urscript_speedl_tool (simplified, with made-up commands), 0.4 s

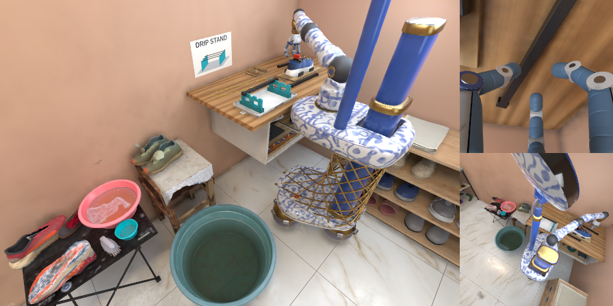R 423 499 1660, -1 99 14, -54 -12 84, 43, tips 0 -30 147, 25 15 147, -26 15 146. Base. Camera 1409, -3 64 77, 100 5 0

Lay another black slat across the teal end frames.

speedl(in_tool([-0.004, -0.007, 0.060, 0.00, 0.00, 0.00]), a=5)
rq_move(177)
set_thumb([0.000, 0.000, 0.000])
set_index([0.000, 0.000, 0.000])
set_middle([0.000, 0.000, 0.000])
set_base([0.000, 0.000, 0.000])
